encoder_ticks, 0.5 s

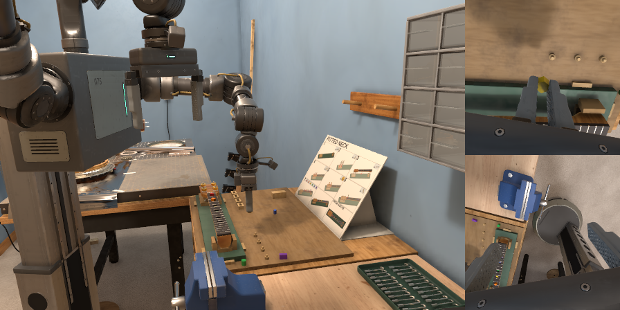R joints 152 40 -124 130 -68 41 -141, 381 -279 1343, 0 0 -100, -70 -72 0, 110. L joints 87 21 -110 102 -70 -8 -3, 483 153 993, 1 0 -100, 12 -99 0, 13. Torso joints 907. Base. Camera 577 -877 1417, -13 96 -23, 99 13 -4
3777,2497,635,3528,1276,2511,438,110,3035,2284,798,3206,1255,1961,2017,13,907,0,0,2048

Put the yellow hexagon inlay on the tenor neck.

3775,2497,634,3528,1276,2509,439,110,3062,2397,729,3518,1259,1858,2279,0,908,0,0,2048
